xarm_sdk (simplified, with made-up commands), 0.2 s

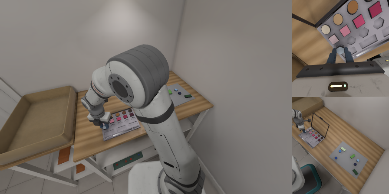R 367 362 839, 0 1 -100, -20 -98 -1, 26. Base. Camera 6 142 1408, 72 -7 -69, -9 -100 0
arm.set_servo_cartesian([367.1, 362.3, 839.1, -179.4, 0.2, -11.8])
arm.set_gripper_position(203)
base.move(0.0, 0.0, 0.0)

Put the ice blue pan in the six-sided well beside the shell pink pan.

arm.set_servo_cartesian([368.2, 363.3, 832.9, -179.4, 0.2, -11.8])
arm.set_gripper_position(166)
